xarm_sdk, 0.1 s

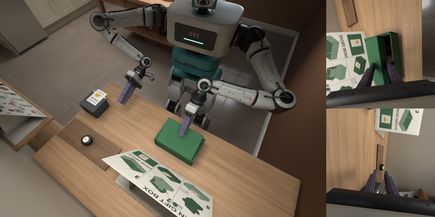R 482 -255 113, 93 -8 -36, 35 -11 93, 28. L 490 122 106, 58 -5 -81, -81 7 -58, 44. Base. Camera 824 215 850, -46 -28 -84, -47 88 -3
right.set_servo_cartesian([482.0, -254.5, 112.7, 111.0, -4.3, 83.7])
right.set_gripper_position(184)
left.set_servo_cartesian([490.4, 122.3, 105.9, -144.4, -0.3, -94.9])
left.set_gripper_position(294)
base.move(0.0, 0.0, 0.0)

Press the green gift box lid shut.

right.set_servo_cartesian([463.3, -308.0, 109.7, 109.3, -0.5, 85.1])
right.set_gripper_position(204)
left.set_servo_cartesian([487.1, 123.4, 101.7, -149.9, -0.2, -94.6])
left.set_gripper_position(312)
base.move(0.0, 0.1, 0.0)
